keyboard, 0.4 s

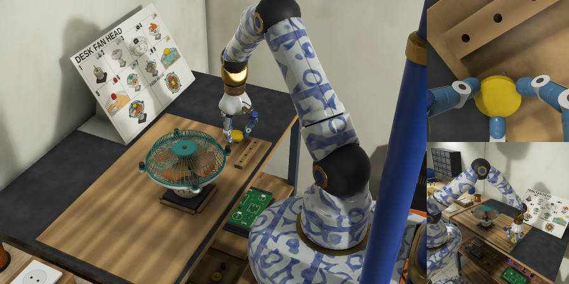R 29 931 1242, 0 100 -1, -100 0 -4, 41, tips 0 -28 146, 25 15 146, -25 14 146. Base. Camera 960, -2 61 79, 100 4 0

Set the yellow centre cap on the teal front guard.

> a16 r54 s26 x15
